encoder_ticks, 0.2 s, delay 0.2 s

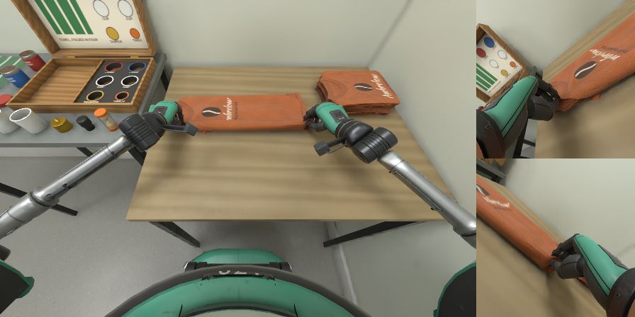R joints 6 52 -18 117 -164 32 -145, 538 -230 38, 47 11 -88, 85 22 48, 0, tips 17 47 121, 22 60 127, 3 54 125, -12 50 122, -27 52 109. L joints 27 49 -40 117 5 -59 58, 544 196 29, 33 1 -94, -94 -1 -33, 0, tips 16 -53 118, 21 -63 126, 3 -53 123, -12 -53 122, -27 -55 109. Torso joints 234. Base. Head 0 50. Camera 133 0 471, 53 0 -85, 0 -100 0
2119,2642,1843,3384,178,2410,404,0,17,47,121,22,60,127,3,54,125,-12,50,122,-27,52,109,2355,2609,1593,3383,2100,1372,2703,0,16,-53,118,21,-63,126,3,-53,123,-12,-53,122,-27,-55,109,234,0,0,2048,2049,2618

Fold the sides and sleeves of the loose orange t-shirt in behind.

2084,2575,1887,3388,177,2441,338,0,22,81,99,19,31,113,5,43,119,-12,50,122,-27,52,109,2327,2617,1597,3398,2054,1389,2731,0,20,-77,101,20,-35,114,4,-45,119,-12,-53,122,-27,-55,109,234,0,0,2048,2049,2618
